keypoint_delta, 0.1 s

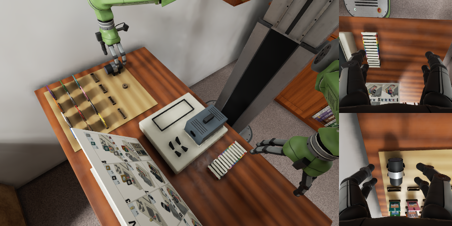R -218 535 651, 0 100 -1, 62 -1 -78, 92, tips 19 -54 147, 18 54 147, -18 54 147, -18 -54 147. L 357 471 135, 0 100 0, 63 0 -78, 126, tips 18 74 147, 18 -74 147, -18 -74 147, -18 74 147. Base. Camera 623, 7 83 55, 100 -8 0

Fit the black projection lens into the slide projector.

R501503500504500495495500506t500507500i500495500m500495500r500505500 L500500500 B500500500
